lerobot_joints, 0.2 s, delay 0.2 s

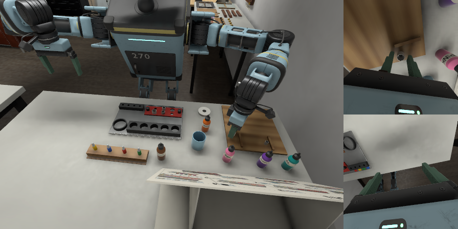R joints 135 66 -81 126 -70 105 -117, 380 -295 189, 0 0 -100, 0 -100 0, 110. L joints 129 68 -106 104 -88 83 -86, 487 399 31, 0 0 -100, 86 -51 0, 36. Torso joints 384. Base. Camera 925 183 543, -70 -5 -71, -10 100 2
{"right_j1.pos": 135.3, "right_j2.pos": 66.1, "right_j3.pos": -80.8, "right_j4.pos": 125.8, "right_j5.pos": -69.6, "right_j6.pos": 105.2, "right_j7.pos": -116.8, "right_grip.pos": 100, "left_j1.pos": 129.4, "left_j2.pos": 67.8, "left_j3.pos": -106.1, "left_j4.pos": 103.6, "left_j5.pos": -87.8, "left_j6.pos": 82.9, "left_j7.pos": -85.6, "left_grip.pos": 32, "t1.pos": 383.7, "forward.pos": 0.0, "left.pos": 0.0, "turn_left.pos": 0.0}

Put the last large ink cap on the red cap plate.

{"right_j1.pos": 135.3, "right_j2.pos": 66.1, "right_j3.pos": -80.8, "right_j4.pos": 125.8, "right_j5.pos": -69.6, "right_j6.pos": 105.2, "right_j7.pos": -116.8, "right_grip.pos": 100, "left_j1.pos": 129.4, "left_j2.pos": 67.8, "left_j3.pos": -106.1, "left_j4.pos": 103.6, "left_j5.pos": -87.8, "left_j6.pos": 82.9, "left_j7.pos": -85.6, "left_grip.pos": 0, "t1.pos": 383.7, "forward.pos": 0.0, "left.pos": 0.0, "turn_left.pos": 0.0}
